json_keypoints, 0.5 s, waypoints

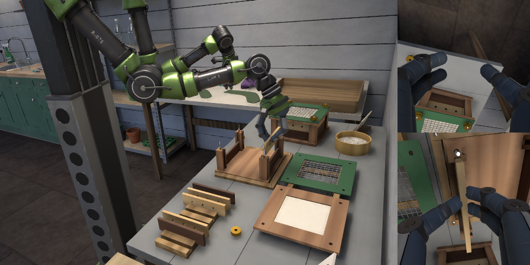R 629 -28 140, -12 3 -99, -96 23 13, 1, tips 0 -9 144, 12 9 146, -12 9 146. L 405 399 203, 0 0 -100, 8 100 0, 41, tips 0 30 145, 12 -29 146, -12 -29 146. Base. Camera 715 -913 565, -32 86 -40, 95 31 -10
{"right": {"points": [643.2, -31.1, 258.7, 638.9, -30.2, 138.3, 618.2, -25.3, 141.0], "thumb": [0.0, -9.5, 143.6], "index": [11.5, 9.1, 145.7], "middle": [-11.5, 9.0, 145.8]}, "left": {"points": [404.7, 399.1, 323.4, 406.9, 429.3, 203.3, 402.2, 368.3, 203.5], "thumb": [0.0, 29.7, 145.3], "index": [11.5, -28.5, 146.4], "middle": [-11.5, -28.6, 146.3]}, "base": [0.0, 0.0, 0.000]}

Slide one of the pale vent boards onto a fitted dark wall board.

{"right": {"points": [643.1, -31.1, 248.7, 638.2, -30.0, 128.4, 618.9, -25.5, 130.9], "thumb": [0.0, 15.6, 128.6], "index": [11.5, -13.4, 134.1], "middle": [-11.5, -14.9, 132.8]}, "left": {"points": [405.1, 397.6, 323.6, 407.5, 428.6, 203.7, 402.2, 367.7, 203.4], "thumb": [0.0, 29.8, 145.3], "index": [11.5, -28.6, 146.3], "middle": [-11.5, -28.8, 146.2]}}
